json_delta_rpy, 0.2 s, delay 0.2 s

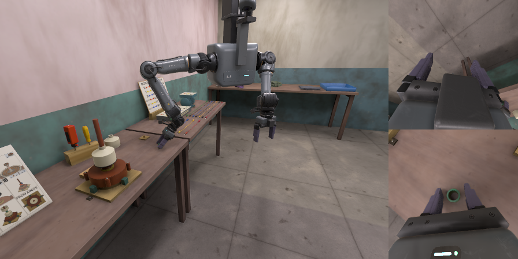R 87 -573 826, 2 -67 -74, -100 -3 0, 52. L 461 -44 949, 0 0 -100, 7 -100 0, 94. Base. Camera 1197 -672 1374, -88 28 -38, 31 95 -3

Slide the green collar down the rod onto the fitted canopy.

{"right": {"position": {"x": 0.3, "y": -0.1, "z": -0.1}, "grip": 0.07}}
